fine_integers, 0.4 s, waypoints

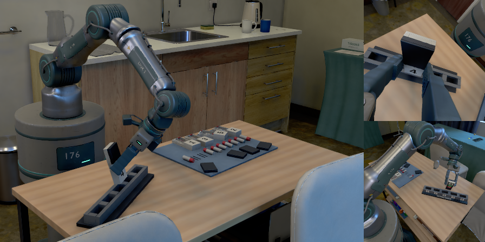R 582 -10 125, -50 -36 -79, -66 75 7, 46. Base. Camera 1773 -577 697, -80 51 -32, 53 84 2
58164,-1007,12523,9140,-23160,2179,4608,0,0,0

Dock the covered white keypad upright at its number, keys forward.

61125,-4726,11265,8150,-21202,3696,4378,19,-12,2
